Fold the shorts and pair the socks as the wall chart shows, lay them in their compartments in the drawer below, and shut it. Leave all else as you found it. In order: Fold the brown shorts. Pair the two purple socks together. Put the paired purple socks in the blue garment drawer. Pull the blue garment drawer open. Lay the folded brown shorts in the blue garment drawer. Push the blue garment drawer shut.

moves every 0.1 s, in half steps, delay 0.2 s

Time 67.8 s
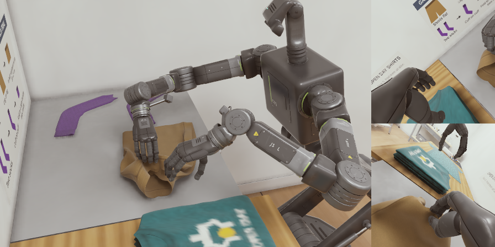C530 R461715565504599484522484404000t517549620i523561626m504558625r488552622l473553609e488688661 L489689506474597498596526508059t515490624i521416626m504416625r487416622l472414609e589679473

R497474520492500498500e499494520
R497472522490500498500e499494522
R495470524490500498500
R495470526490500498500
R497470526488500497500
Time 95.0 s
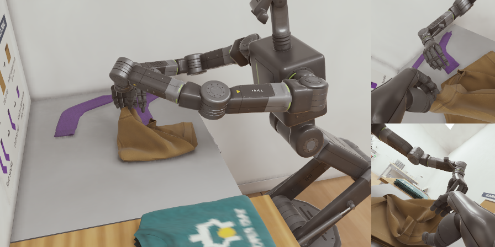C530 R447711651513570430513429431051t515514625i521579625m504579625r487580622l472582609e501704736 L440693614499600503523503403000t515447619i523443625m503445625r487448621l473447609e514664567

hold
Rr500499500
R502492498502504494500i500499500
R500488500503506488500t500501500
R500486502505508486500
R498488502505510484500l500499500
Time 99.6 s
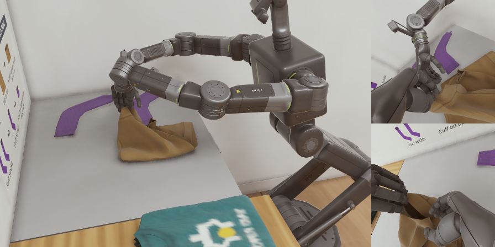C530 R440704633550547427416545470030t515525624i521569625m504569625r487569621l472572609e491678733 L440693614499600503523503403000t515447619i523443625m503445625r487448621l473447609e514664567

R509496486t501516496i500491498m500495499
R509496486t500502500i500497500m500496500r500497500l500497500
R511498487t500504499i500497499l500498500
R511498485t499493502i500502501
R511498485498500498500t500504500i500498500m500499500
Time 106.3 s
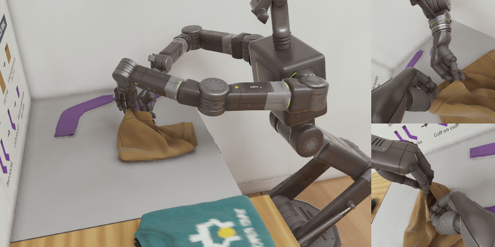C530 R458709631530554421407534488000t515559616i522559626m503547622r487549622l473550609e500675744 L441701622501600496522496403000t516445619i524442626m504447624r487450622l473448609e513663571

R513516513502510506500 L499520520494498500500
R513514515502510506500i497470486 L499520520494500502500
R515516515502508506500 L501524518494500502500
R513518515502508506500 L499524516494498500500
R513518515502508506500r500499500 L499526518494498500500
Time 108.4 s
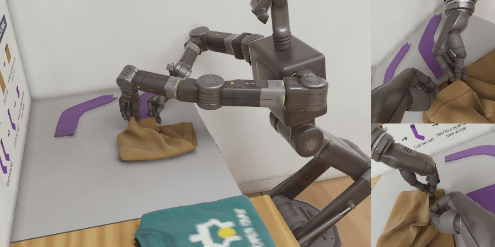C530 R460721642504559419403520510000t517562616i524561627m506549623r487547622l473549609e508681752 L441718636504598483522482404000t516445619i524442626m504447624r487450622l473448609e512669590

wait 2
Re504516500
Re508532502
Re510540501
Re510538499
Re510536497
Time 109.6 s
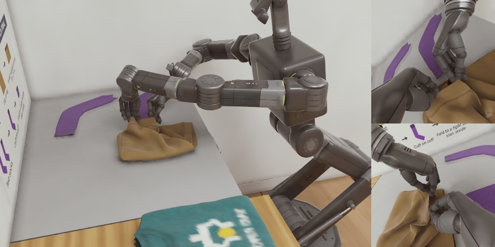C530 R460721642504559419403520510000t518562616i525561627m507548623r487547622l473549609e512697751 L441718636504598483522482404000t516445619i524442626m504447624r487450622l473448609e512669590

Re517552485
Re519558481
Re517554479
R508500496500500500500
hold
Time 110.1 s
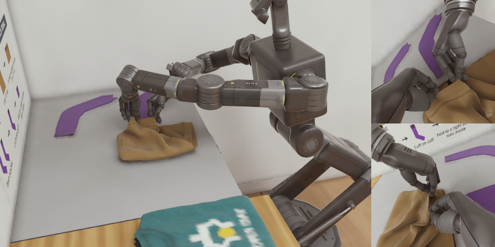C530 R461721642504559419403520510000t518562616i525561627m507548623r487547622l473549609e516711747 L441718636504598483522482404000t516445619i524442626m504447624r487450622l473448609e512669590

hold
R508498498
hold
R506498498
R504500502 L498500500502498502500
R504500504 L498502504504498504500
R502500508 L498504508504500504500
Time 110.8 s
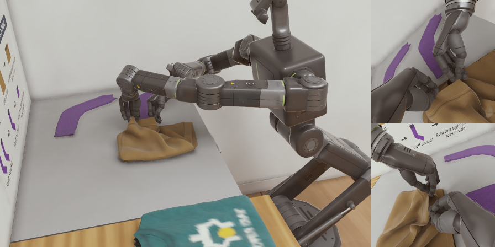C530 R460721642504559419403520510000t518562616i525561627m507548623r487547622l473549609e516712747 L441718636504599483522483404000t516445619i524442626m504447624r487450622l473448609e512669590

R499500510 L496504508504500502500
R499500512 L497506510506500502500
R499500512 L497506510506500502500
R497500510498498502500 L497506510506500502500
R497500510 L497506512506498502500
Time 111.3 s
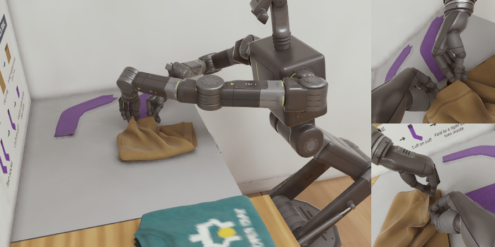C530 R459722646504559419403521510000t518562616i525561627m507548623r487547622l473549609e518710749 L440720640502599488522487403000t516445619i524442626m504447624r487450622l473448609e512671592

R497500512 L499508510506498502500
R497500510 L500506508506500504500
R498500508 L500504506
R500498506 L500502504504500502500
hold
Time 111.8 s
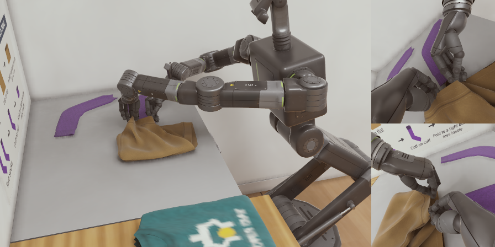C530 R457723648504558419402520509000t518562616i525561627m506548623r487547622l473549609e520708751 L439722643501600492523492403000t516445619i524442626m504447624r487450622l473448609e512672594

R502498500 L502500500
hold
hold
hold
R502498498t503518487i494472488m499493497 L504502498t504476483i496527487
R502500498500502502500t501506496i495476491m499497499r500503500l500503500 L504506498t502488493i496519492m501505498r500498500l500498500
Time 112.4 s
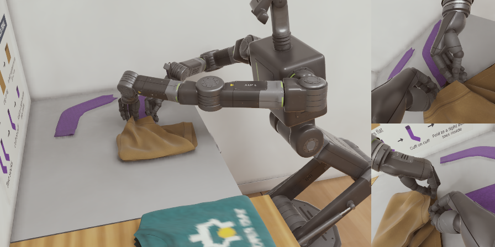C530 R457723649504558419402520509000t518562616i525561627m506547622r487547622l473549609e520708752 L438722644501600493523493403000t516445619i523442626m504447624r487450622l473448609e512673595

R502502498t498486506i496489496m498505502r500508500l499506500 L504508498502500500500t500508502i498507497m500499500r500494500l500494500
Rt496478508i494495498m498507502r500508500 L504506498t499518506i499502499m500496501r500493500l500493500
R504498496t496471508i493501498m499510502r500509500l500506500 L502504496t499521506i499501499m500494501r500494500l500494500
R502498498t498470509i496497498m499507502r500503500l500504500 L504502498502500500500t500523507m500493502r500496500l500496500
Rt499461509i497501498m500511502r500505500l501507500 L506500500t499520504i499499499m501494501r500496500l500496500
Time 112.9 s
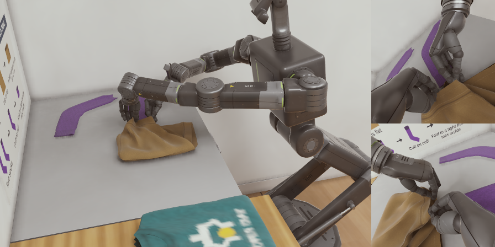C530 R457724649503558419402520510000t515559616i524558627m504549623r488554621l472555609e520708751 L439724644501600494522494403000t516450620i522440626m504445625r487444621l473442609e512674594

R500496502t500458511i496501499m500510503r500503500l500505500 L506498502502500500500t500507501m500497500
R500496502t501450510i495505499m500513504r500506500l500507500 L506498502502500500500t500501499i500496500m500497499r500496500l500496500
R498496502t501457507i496504499m500510503r500503500l500503500 L504498502504500500500t500496499m500499500r500498500l500498500
R498496502t500498500i499507500m500507501r500505500l500505500 L504496504t500500499i500495500m500497500r500496500l500496500
R498494502t500515499i501506500m500506500l500504500 L504496504502500502500
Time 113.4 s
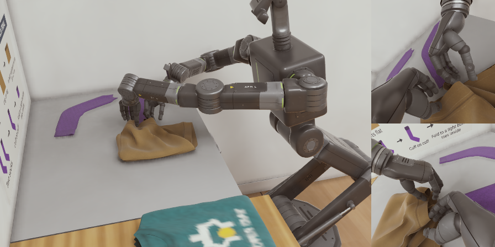C530 R456724650503558419402519510035t516511626i518562624m504561625r487562621l472564609e520708752 L439724645501600496522496403017t515470625i521439625m504438625r487438621l473436609e512675594

R500494502i502507501m500507500r500505500l500505500 L504496504502500502500t500504500i500495500m500496500r500495500l500495500
R500492502t500508499i502506501m500506500r500504500l500504500 L504496500t500502500i500498500m500498500r500497500l500498500
R498490500502500500500i502502501m500503500 L506492502504500500500t500503500i500497500m500497500r500496500l500497500
R496488500504498502500t499499499r500502500l500503500 L508488500504498500500m500498500r500498500l500498500
R498484500506496502500 L508482498504498502500t500503500i500497500m500497500r500498500l500497500
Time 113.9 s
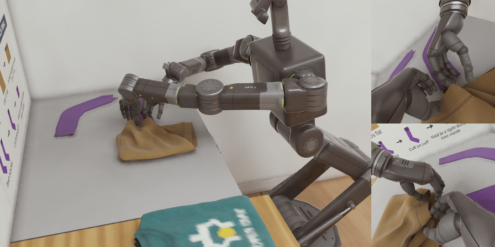C530 R455723650503558419402519510030t516526625i521570625m504570625r487568621l472570609e520707752 L439723646500600498522498403024t515473624i521433625m504434625r487432621l473431609e512675593

R498476500506496502500t500498500i500501500m500501500r500502500l500502500 L508476494504498502500r500498500e497488472
R496472500506496502500i500501500 L510470497506498500500t500502500i500498500m500498500l500498500
R494470500506494502500t500498500r500502500l500502500 L510466497506498500500t500503500i500498500m500498500r500498500l500498500
R494472500506494504500i500501500m500501500 L510466495t500502500
R496472500506496504500t500498500m500501500r500502500 L508466492504498502500t500502500i500498500m500498500r500498500l500498500
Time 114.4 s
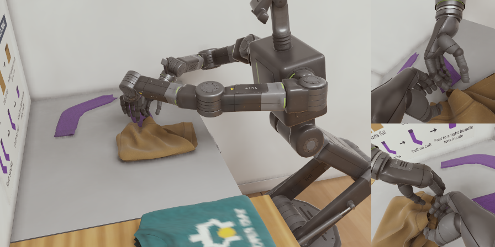C530 R454717651505563422402517507032t515523625i521570626m504570625r487571621l472573609e517704751 L440718646499600502524502403031t515476624i521430625m504430625r487429621l473428609e512673584

R496476500508496504500t500499500i500502500m500501500 L510468493504496502500
R496478500508494502500i500503500 L510472495504494500500
L508482496
R498494498502498500500i500504500 Li501499501
hold
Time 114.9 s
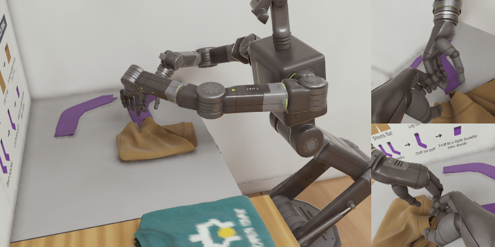C530 R453712651506567426401514504034t515522625i521570625m504572626r487573621l472574609e514702750 L441711644499600505528505404035t515478624i520428625m504428625r487427621l472426609e512670578

Ri500505500 L506498502i502499501
L506498500
R504498500i500506501 L506496494502500502500i502500500
R506496502i501507501 L505492486
R506496504 L503492480
R508496504 L501490476502498500500
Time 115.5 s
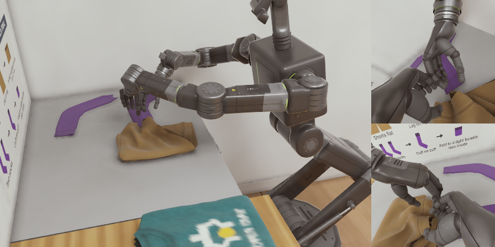C530 R453712652506567426401514504035t515522624i521572625m504572626r487573621l472574609e514702750 L441711643498600506529506405035t515478624i521427626m504428625r487427621l472426609e512670576

R508496504i500497500 L503490472502496500500i499501500
R508494504500498502500 L504490468
R506492502502494506500 L508488468502496502500
R504492502505490510500i500498500 L512486467502492502500t500501500i500499500m500499500l500499500e508492456
R500490502509482516500 L516486465502490500500e512488453
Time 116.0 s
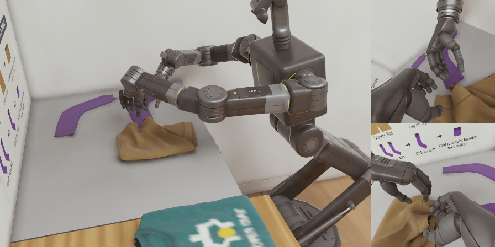C530 R454711653506567426401513503036t515522624i521573626m504572626r487573621l472574609e515701752 L441709636498600507531507405035t515478624i521428626m504428625r487427621l472426609e513670568

R498490504511476521500 L518486463502490500500t500502500r500499500
R498490504513472525500 L518484461502488502500t500501500
R498492504513470525500 L520484461502488502500t500501500i500499500m500499500r500499500l500499500
R496490506513472525500 L522484459504488500500
R496488508513472527500 L522484457504488500500t500501500m500499500r500499500l500498500
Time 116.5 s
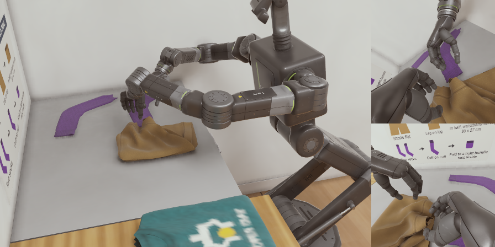C530 R453710654508575435401496484035t515522624i521572626m504572626r487573621l472574609e516698753 L445705627495600508540509409037t515479624i521427626m504427625r487427622l472425609e518668554

R496488508513472527500 L524484457502488500500
R494490508513472525500 L526484457502488502500t500502500i500499500m500499500r500499500e526486451
R494490510513472523500 L526484457502488502500
R494488510511474523500 L526484457502490500500m500499500r500499500
R493488512511476521500 L526486459502490500500i500499499
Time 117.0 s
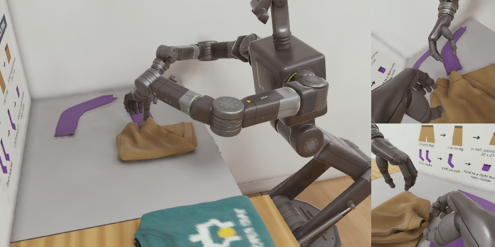C530 R451708657505584446412478457035t515522624i521572626m504572626r487573621l472574609e515696754 L451702616493599510550512414040t515481624i521426626m504426626r487425622l472423609e525665540

R493490512511478521500 L526486461502490500500m500499500r500499500l500499500
R494490510509478518500 L526486463502492500500
R496492508509480516500 L524486465502492500500
R496492508507482516500 L522488469502492500500
R496494508505486514500 L519490473502494500500e523490477
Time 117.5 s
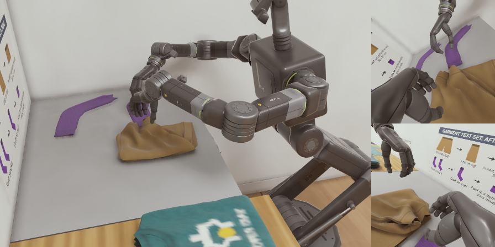C530 R449706661500589455429468437035t515522624i521572626m504572626r487573621l472574609e514695754 L457698606492599511557514419042t515481624i521425625m504424626r487424622l472422609e533664530

R498496504504492508500 L513494485e513492489
L506496494
L502498498500500500500
hold
L502498500500498500500t500502500i500498500m500499499r500498500l500498500
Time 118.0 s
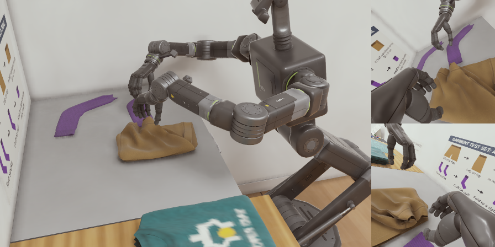C530 R448706662497591458437465430035t515522624i521572626m504572626r487573621l472574609e514695753 L460697602491599512560515421042t515481624i521425625m504424626r487424622l472422609e536663526

L502500500500494500500
L502504502500490500500t500503500i500497500m500498500r500497500l500498500
L502504502498488498500m500498500l500498500
L502506504498486498500t501503500i500498500m500497500r501497500l500498500
L502506504498484498500t501503500i500497500m500497500l500497500
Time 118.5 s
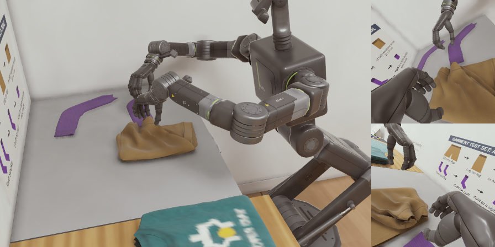C530 R448706662497591458437465430035t515522624i521572626m504572626r487573621l472574609e514695753 L459698602491599511564514425046t514484624i521422625m504423625r487422622l472420610e536662526

L504508504498482498500r500498500
L504510504498482498500t500504500i500496500m500497500r500497500l500497500
L502510504498480498500t500502500i500498500
L502512504498480498500t500504500i500496500m500496500r500496500l500496500
L502512504498478498500t500502500i500498500m500498500r500498500l500498500
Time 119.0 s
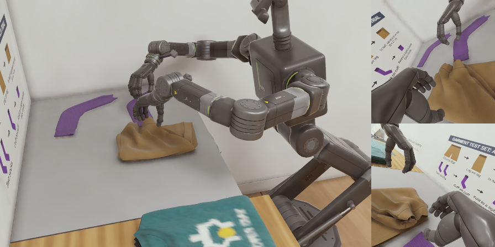C530 R448706662497591458437465430035t515522624i521572626m504572626r487573621l472574609e514695753 L459700603492599508575511435054t515488624i521418625m504419625r488418622l472416610e536659527

L502514504498478498500t500505500i499495500m500495500r500495500l500496500e494486510
L500514504498478498500t500502500i499498500m500498500r500498500l500499500e491488512
L502516504498476498500t500506500i500495500m500494500r500494500l501497499e491490512
L502516504498476496500t500502500i500499500m500498500r500498500l500499500e489494513
L502516504498476496500t500506500i500494500m500494500r500494500l500494498e487492517
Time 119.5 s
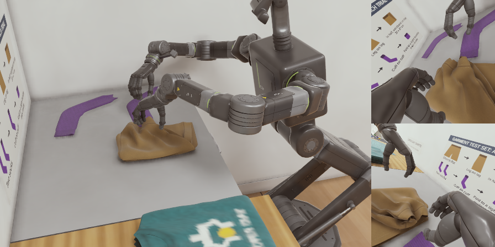C530 R448706662497591458437465430035t515522624i521572626m504572626r487573621l472574609e514695753 L459705604493600504587508452063t515492624i521414625m504414625r488413622l472411609e534656530

L502518504498476498500t500502500i500498500m500498500r500499500l500498499
L502518504498476498500t500507500i500494500m500494500r500494500l500495498
L502520502498476496500t500502500i500498500m500498500r500498500l500498499
L502520504498476498500t500506500i500494500m500494500r500494500l500495498
L502520504498476498500t500502500i500498500m500498500r500498500l500498499
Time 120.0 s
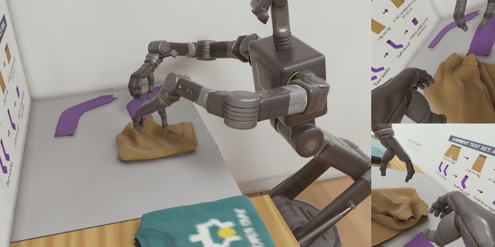C530 R448706662497591458437465430035t515522624i521572626m504572626r487573621l472574609e514695753 L459710606496600502596505473077t515499624i521407625m504407625r487407622l472406607e531656534

L502518504500478498500t500505500i500495500m500495500r500495500l500496498
L502520502500478498500t500502500i500498500m500498500r500498500l500498499
L502520500500480498500t500505500i500495500m500495500r500495500l500496498
L502522502500480498500t500502500i500498500m500497500r500498500l500498499
L502520502500480500500t500503499i500497500m500496500r500496500l500497499
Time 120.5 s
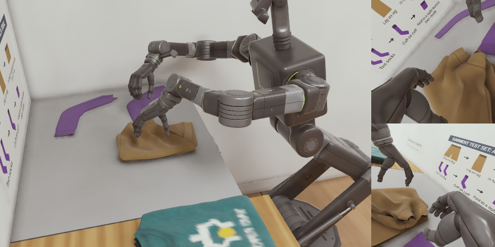C530 R448706662497591458437465430035t515522624i521572626m504572626r487573621l472574609e514695753 L459716607498600500600502493088t515505624i521402625m504402625r487401622l472401605e527657538

L502520502500482500500t500502499i500498500r500497500e487502519
L502518500500482500500t500503499i500497500m500497500r500496500l500498499
L502516500500484500500t500502500i500499500m500499500r500499500l500499499
L502516502498486498500t500503500i500499500m500497500r500498500l500497498
L502516500500486498500t500501500m500499500r500499500l500499499
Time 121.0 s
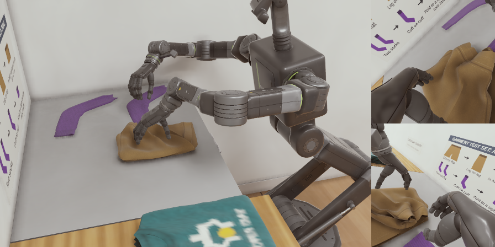C530 R448706662497591458437465430035t515522624i521572626m504572626r487573621l472574609e514695753 L459722607498600500599502511096t515509623i521396625m504397625r487396622l472398604e524659542

L502516500500486498500t500502499i500497499m500497500r500497500l500499499
L502512500500488500500l500499500
L502506500r500499500
hold
L502498498500500500500
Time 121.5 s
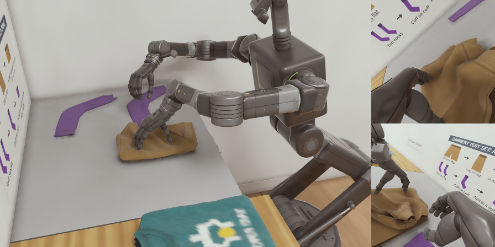C530 R448706662497591458437465430035t515522624i521572626m504572626r487573621l472574609e514695753 L459726608500600500597500523096t515512623i521394624m503394625r487393622l472396602e522661545

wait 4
L504500500
L504502500
L502504500
L502504498
L502504498
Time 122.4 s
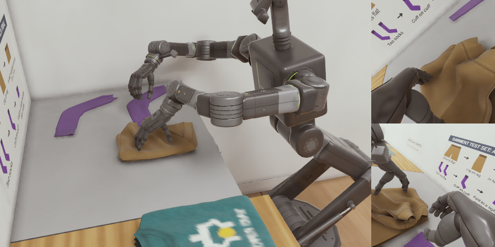C530 R448706662497591458437465430035t515522624i521572626m504572626r487573621l472574609e514695753 L459727608500600500597500523096t515512623i521394624m503394625r487393622l472396602e522661546

L502504498
L502504498
L502504498
L502504500
L502504500
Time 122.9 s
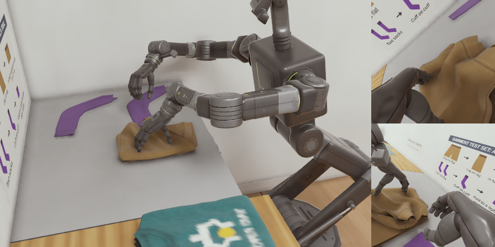C530 R448706662497591458437465430035t515522624i521572626m504572626r487573621l472574609e514695753 L459728608500600500597500523096t515512623i521394624m503394625r487393622l472396602e522662545

L502502498
L502502498
L502502498
L502504500
L502504498
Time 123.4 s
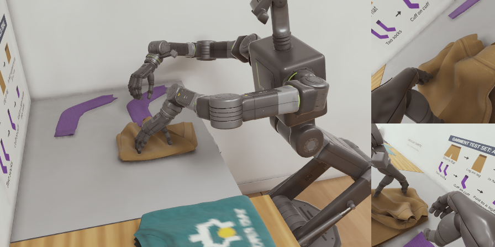C530 R448706662497591458437465430035t515522624i521572626m504572626r487573621l472574609e514695753 L459730608500600500597500523096t515512623i521394624m503394625r487393622l472396602e522663546

L502504498
L504504498
L504504500
Lm501500500
hold
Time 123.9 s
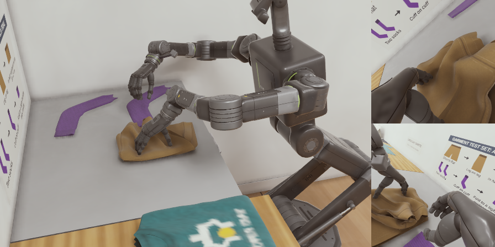C530 R448706662497591458437465430035t515522624i521572626m504572626r487573621l472574609e514695753 L459731608500600500597500523096t515512623i521394624m503393625r487393622l472396602e522664546

Lt501500500
hold
Lm500501500
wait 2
L502500496
L502500492t501499500m500501501r501501499
L505502488
L507502484t501498500
L507502480t500497500
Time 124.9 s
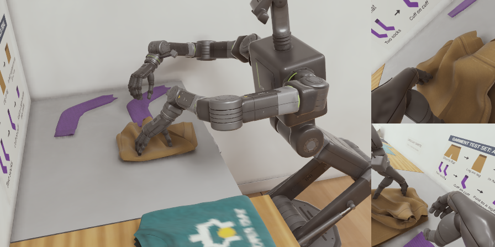C530 R448706662497591458437465430035t515522624i521572626m504572626r487573621l472574609e514695753 L459732607500600500597500523096t516512622i521394624m504394625r488394621l472396602e522664545

L505502478t499497501r499499501
L505502476
L507504476t499498501m499501500
L507504478t499498500
L507502480
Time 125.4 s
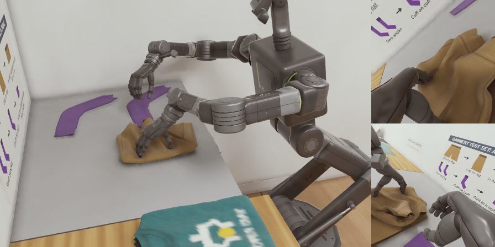C530 R448706662497591458437465430035t515522624i521572626m504572626r487573621l472574609e514695753 L460732603499600500597501522096t516510623i521394624m505393626r488393622l472396602e524665541

L505502480t498499500
L505504482i500501500r499500500
L505504486m499502500
Lt498499500
hold
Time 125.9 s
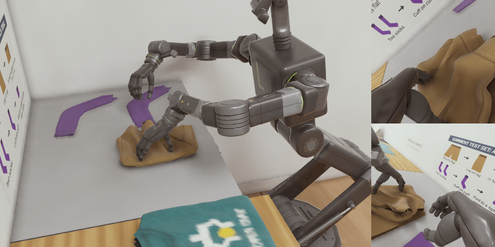C530 R448706662497591458437465430035t515522624i521572626m504572626r487573621l472574609e514695753 L461732599499600500597501522096t516509623i521394624m504393625r487393622l472396602e526665538

hold
Lt498499500
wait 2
Lt498499500
Lm499502501
Li500501500
Lt498499500i500502500
Li500503501r500500499
Li500504501
Li500505502
Li500506502
Li500506502
Li500506501r500500501
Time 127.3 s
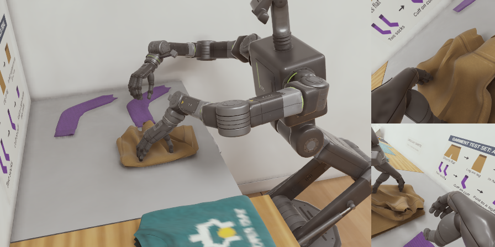C530 R448706662497591458437465430035t515522624i521572626m504572626r487573621l472574609e514695753 L461732598499600500597501522096t515509623i521398625m504394625r487393621l472396602e526665538

L504504492
L507504488
L507504482i499503501
L507504480i499503501m499500500
L507504478i499504501
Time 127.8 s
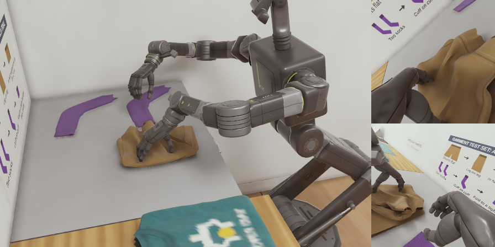C530 R448706662497591458437465430035t515522624i521572626m504572626r487573621l472574609e514695753 L461732597499600500597501522095t515509623i521402626m504395626r488393622l472396602e527665536

L507504474m499500500
L509504472
L509504472
L507504472i500503500m499499500
L507504474t500499500
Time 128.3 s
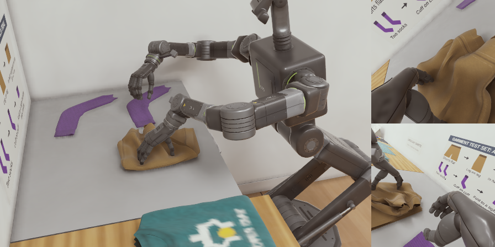C530 R448706662497591458437465430035t515522624i521572626m504572626r487573621l472574609e514695753 L462732592499600500597501522095t515509623i520403626m504395625r488394622l472396602e530665532

L507504474i500502500r500499499
L507504476i500502501m500499500
L507504478t499499501i500503501
L507504482t499499501m500499500
L507504486
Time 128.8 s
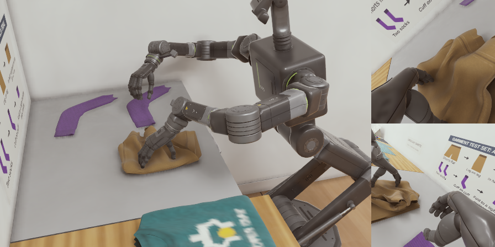C530 R448706662497591458437465430035t515522624i521572626m504572626r487573621l472574609e514695753 L463732587499600500597501522095t516508623i521403626m504394625r488393621l472396602e534665528

Lt499499500r499500500
Lm500499500
hold
Lr500500501
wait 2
Li499503501
hold
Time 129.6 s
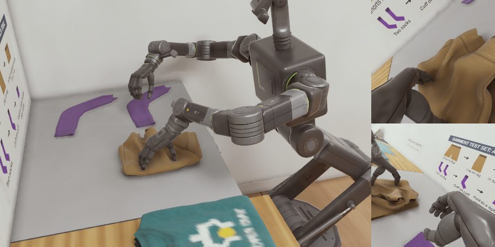C530 R448706662497591458437465430035t515522624i521572626m504572626r487573621l472574609e514695753 L464732585499600500597501522095t516508623i521403626m504394625r488393622l472396602e534665527

hold
R503500490500504494500r500499500 Li499502500
R503504482499508488500 Li499501500
R501506476497510486500
R501508472497512484500t500501500 Li499500500m500499499r499500499
R502508470497514482500
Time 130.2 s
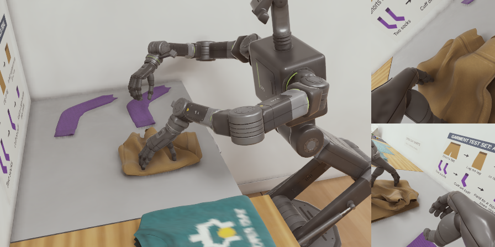C530 R448706660500590457433469433035t515522624i521572626m504572626r487572621l472574609e512696751 L464732585499600500597501522095t516508623i521403626m504394625r488393622l472396602e534665527

R502510466495516478500i500499500m500499500l500499500
R502510466495518478500 Li499500500
R502510464495518478500t500501500i500498500r500499500 Lr500501500
R504510464495518478500i500499500 Li500499499
R504512464495516476500 Lm500500501r500501501
